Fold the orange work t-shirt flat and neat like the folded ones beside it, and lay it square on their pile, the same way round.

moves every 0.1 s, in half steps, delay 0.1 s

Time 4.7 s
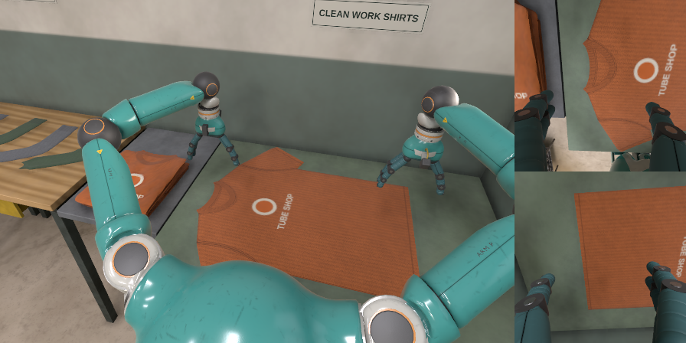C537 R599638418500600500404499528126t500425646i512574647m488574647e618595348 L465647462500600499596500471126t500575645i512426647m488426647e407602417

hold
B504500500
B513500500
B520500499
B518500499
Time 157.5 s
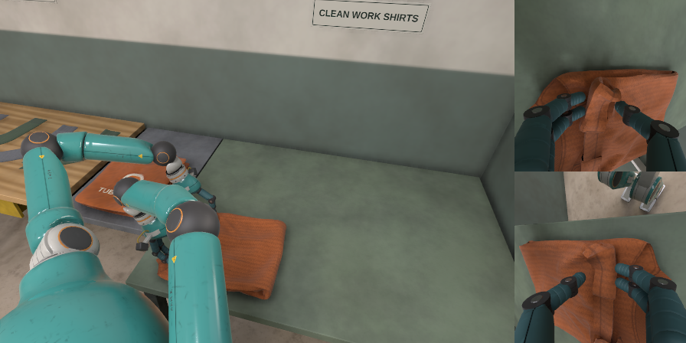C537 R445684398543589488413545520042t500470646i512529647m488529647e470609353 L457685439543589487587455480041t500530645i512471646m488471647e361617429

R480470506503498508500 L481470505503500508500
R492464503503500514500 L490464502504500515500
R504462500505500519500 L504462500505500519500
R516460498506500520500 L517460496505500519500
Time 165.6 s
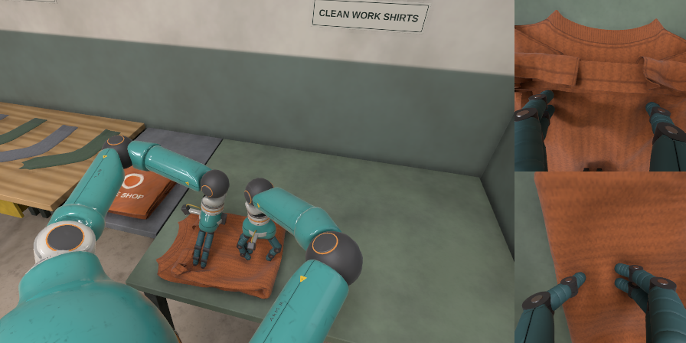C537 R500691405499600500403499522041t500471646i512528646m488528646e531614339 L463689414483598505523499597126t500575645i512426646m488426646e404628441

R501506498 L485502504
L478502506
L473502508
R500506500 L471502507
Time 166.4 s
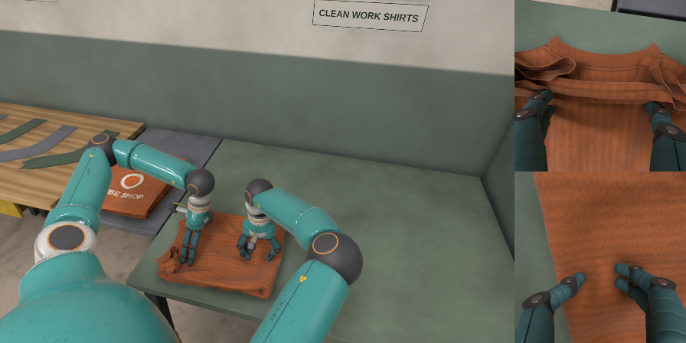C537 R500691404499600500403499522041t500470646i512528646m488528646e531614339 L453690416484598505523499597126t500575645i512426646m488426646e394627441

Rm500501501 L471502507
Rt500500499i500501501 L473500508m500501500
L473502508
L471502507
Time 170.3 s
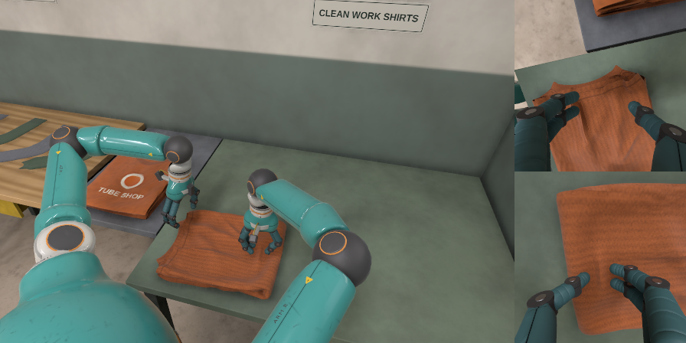C537 R500682403497600501403497522031t500475645i512523646m488523646e533610336 L444673426490599503553503585067t500548646i512464647m488464647e376618436

Rt500499500 Lt500491500i500505500m500505500
R500500500 L500500500t500489500i500505500m500505500
Lt500488500
Lt500498500m500502500
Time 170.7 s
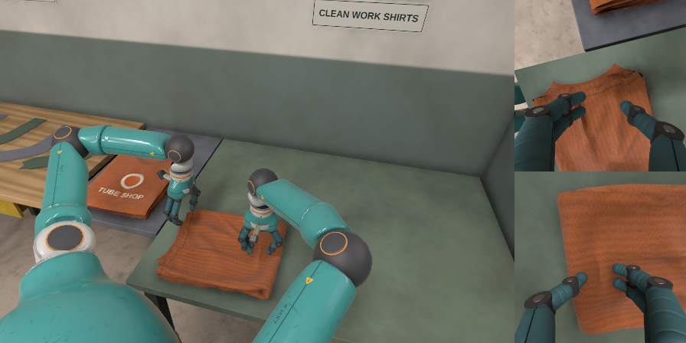C537 R500682403497600501403496522035t500473645i512525647m488525646e533610336 L445673426490599503553503584046t500536646i512472647m488472647e377618436

Lt500489497i500510498m500510498
L502500501500502500500t500497499i500501500m500501500
R500498496 L510500502500506500500t500489497i500506498m500506498
R502496490 L517498505499510502500t500499501i500496501m500496501
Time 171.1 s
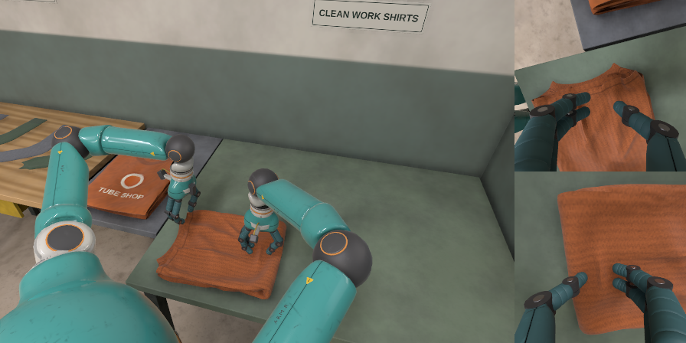C537 R500682403497600501403496522035t500473645i512525647m488525646e533610336 L445673426490599503554503584032t500528644i512478646m488478646e377618436

R503494488501500503500 L523498508497514501500
R502494486 L527498508498516499500
R501494483 L534498508498518499500
R503494484501500503500 L538498508497520501500i500499500
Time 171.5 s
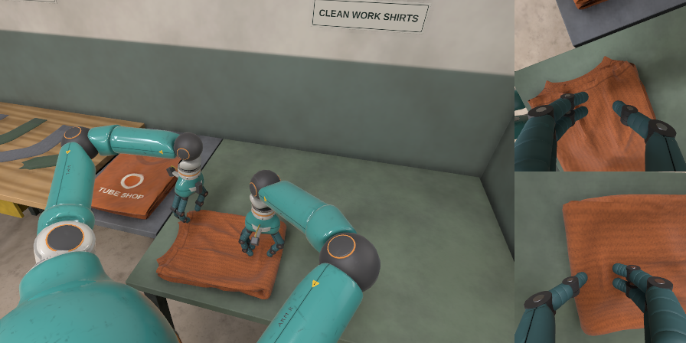C537 R501681400495600501403495522035t500473645i512525647m488525646e535608333 L451672428490599503563504577034t500526645i512475647m488475647e382619438

R504494480 L542500508499524502500
R505494478501502503500 L546500509499526502500
R503492479501502503500 L549498508497526501500
R503492479 L550498506498528499500
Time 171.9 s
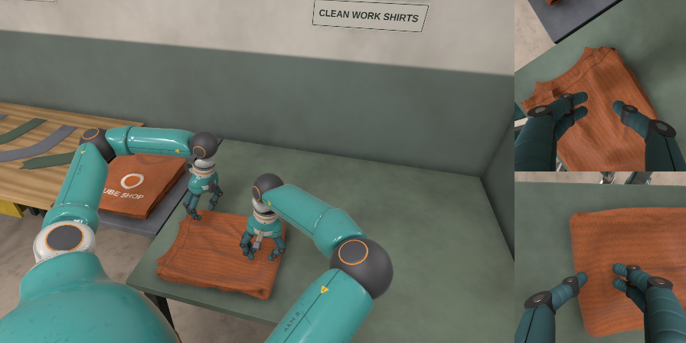C537 R502680395494600502403493523035t500473645i512525647m488525646e538607329 L460672430489599503576507564035t500527645i512474647m488474647e392621440

R504494480499500502500 L550498506498528499500
R504496482500500504500 L550500505497528501500
R504496482 L550500505497528501500
R505496483501500503500 L551500503497526501500
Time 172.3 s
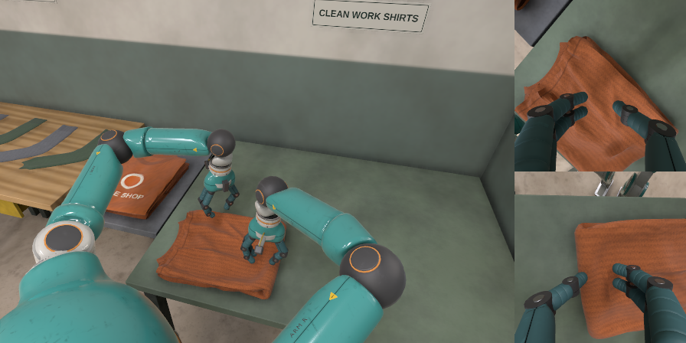C537 R502678391491600503403491523035t500473645i512525647m488525646e541606325 L472672431489599503588508546035t500527645i512474647m488474647e403624441

R505496485501502503500 L550500500498526499500
R502498486 L551500498498528499500
R504500486501500503500 L549500497497528501500
R504500486500500504500 L550502496497526501500e550494489
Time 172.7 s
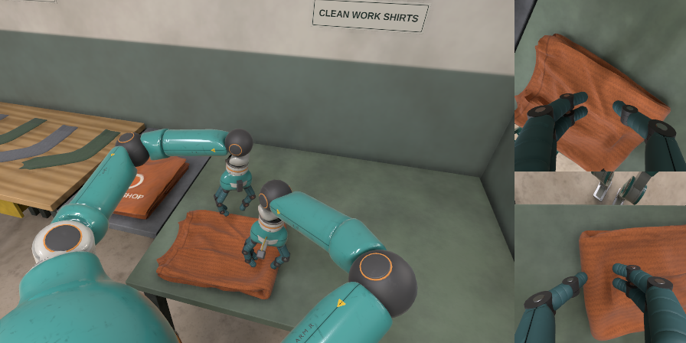C537 R503678388490599503403490524035t500473645i512525647m488525646e544605322 L481672431490599503595509529035t500527645i512474647m488474647e414625440

R504500486 L550502496499524502500e545484487
R503500488 L551504494499524502500e553484484
R505502489501502503500 L553508493499522502500
R505504489 L553512493498520504500
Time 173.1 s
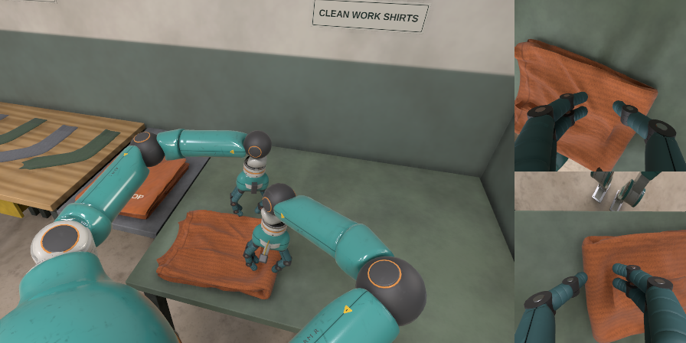C537 R504678385488599503404488524035t500473645i512525647m488525646e546605319 L494673430488599503599511508035t500527645i512474647m488474647e425623437

R504504491 L552516492498520504500
R501504492499500502500 L549518493499520502500
R503504493 L545518491499518502500
R503504493501500503500 L541518492499516502500
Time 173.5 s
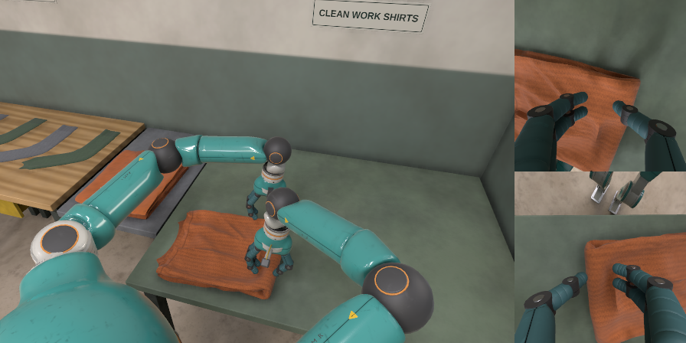C537 R504679383486599504404486525035t500473645i512525647m488525646e547606317 L505676428486599503599514493035t500527645i512474647m488474647e438625433

R502504495 L536516492499514502500
R502504496 L532514492499512502500
R502504496500502500500 L525512493499510502500
L519510495500508500500
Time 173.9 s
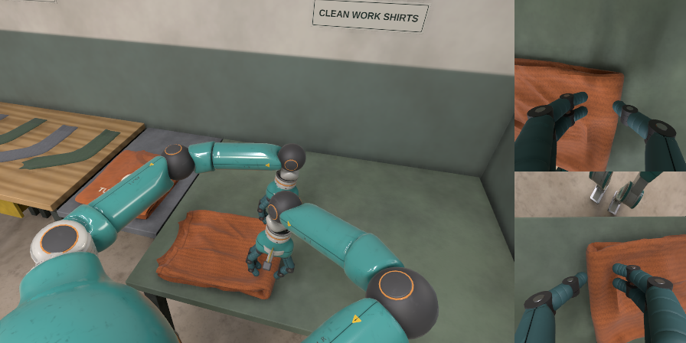C537 R505679382485599504404485525035t500473645i512525647m488525646e549607315 L513679426485599504597516482035t500527645i512474647m488474647e447627428

L510504498500504500500
hold
L500500500
hold
R500502500 L500502500
R500510500 L503510499
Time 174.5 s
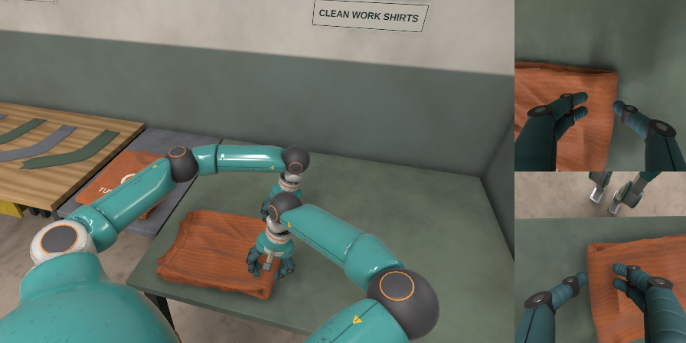C537 R505680382485599504405485526035t500473645i512525647m488525646e549607315 L515680426485599504597516480035t500527645i512474647m488474647e449627426

R501518498 L504516500
R501524498 L504522500
R501526498 L504526500
R501528498 L504530500
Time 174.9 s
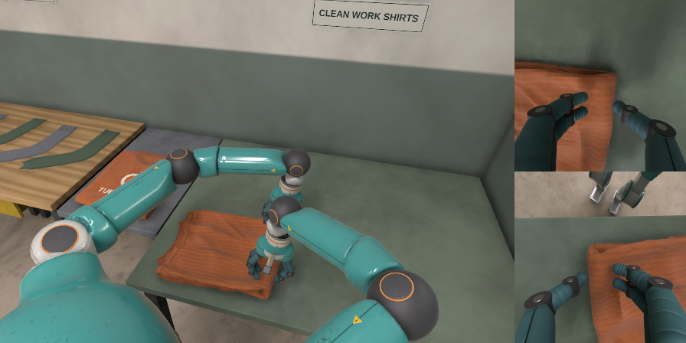C537 R505682381485599504405485526035t500473645i512525647m488525646e549608315 L516683426485599504597516480035t500527645i512474647m488474647e450629425

R500526500499500502500 L504528500
R500524500 L504522500501502498500
R501518498 L504516500
L502508501
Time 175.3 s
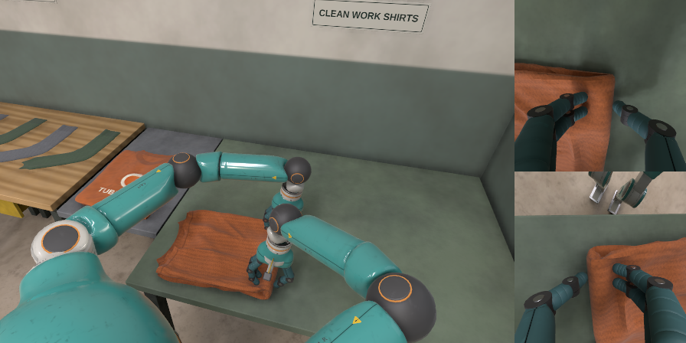C537 R505689381484599504405484526035t500473645i512525647m488525646e550612316 L517689426485599504597515479035t500527645i512474647m488474647e451632425

hold
L500500500
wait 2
R500502500 L500502500
R499504502 L500504500
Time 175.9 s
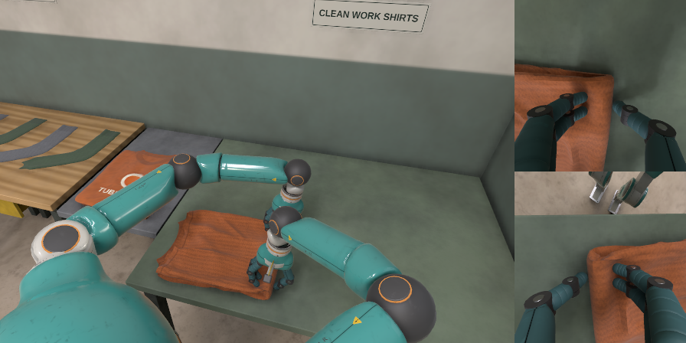C537 R505690381485599504405484526035t500473645i512525647m488525646e550612316 L517690426486599504597515479035t500527645i512474647m488474647e451633425

R499506502 L500506500
R500506500 L500506500
R500506500 L500506500
Ri500501500 L500506500
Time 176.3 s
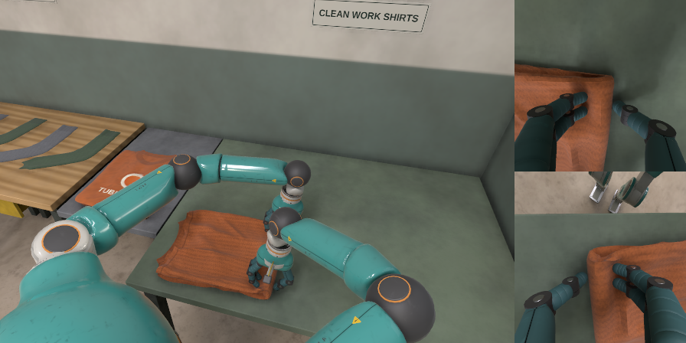C537 R505691381485599504405484526035t500473645i512525647m488525646e550612316 L517691426485599504597515479035t500527645i512474647m488474647e451633425

R498504499 L500506500
R498504499
R500504500m500501500 L497504501
Ri500501500
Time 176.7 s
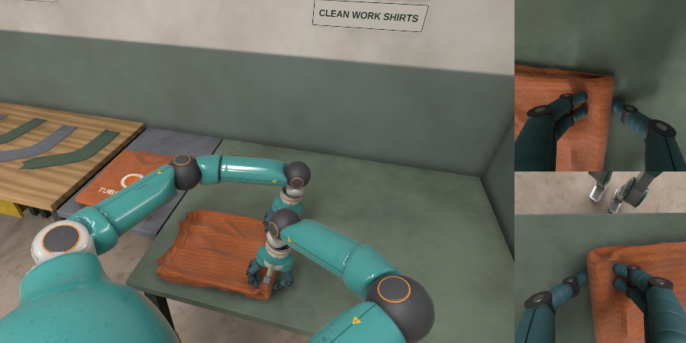C537 R505691381485599504405484526035t500473645i512525647m488525646e550613316 L517692426485599505597515479035t500527645i512474647m488474647e451633425

R499504502 L499504502
L500506500m500499500
hold
Rm500501501
Lt500501500
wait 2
Rt500505500i500496500m500495500 Lt500496500i500505500m500504500
R497504501 L497504501
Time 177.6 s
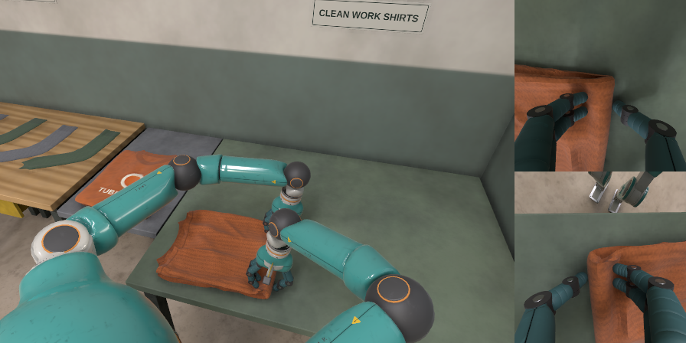C537 R505692381484599504405484526035t500473645i512526646m488525647e550613317 L517692426485599505597515479035t500527645i512474647m488475646e450634425

Rt500505500i500496500m500495500 L495504502t500495500i500505500
R497504501t500505500i500496500m500495500 L495504502500500500500t500495500i500505500m500504500
R496504500t500505500i500496500m500494500 L497506501t500495500i500505500m500504500
R495504502t500505500 L497506503t500495500i500505500
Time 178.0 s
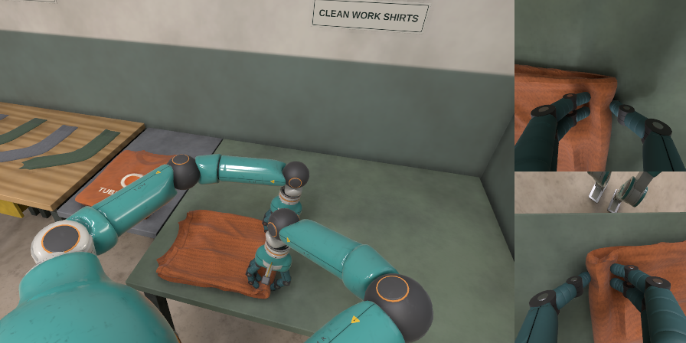C537 R504692381484599504405484526026t500478645i512522646m488521647e550613317 L516692426485599505597515479026t500522645i512478647m488478646e450633426

Rt500505500i500496501m500494500 L495506502t500495500i500505500m500504501
R497504501t500506500i500496501m500494500 L495506502t500494500i500506500
R496504500i500496500m500493499 L497506503t500494500i500506500m500504501
R495506502t500506500i500494500m500493499 L495508502t500498499i500506499m500506499
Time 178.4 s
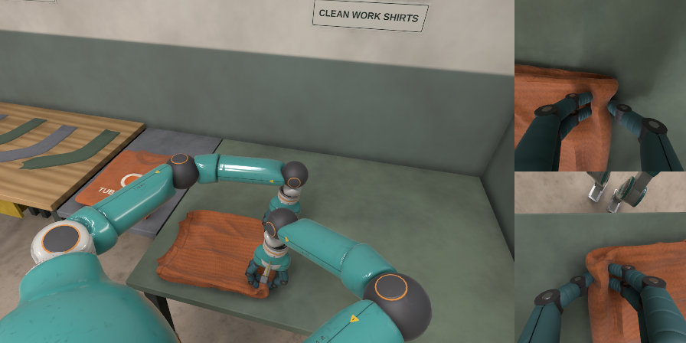C537 R503691382484599504405484526018t500483646i512519647m488518648e549613318 L515692426485599505597515479020t500519646i512481647m488481647e449633426

Rt500506500i500494500m500493499 L494508504i500507499m500507499
R497504501t500506499m500493499 L494506504i500507499
R497506501t500502499i500494499 Lm500506500
R497506501t500501499i500493499m500493499 L497508503t500499500i500506500
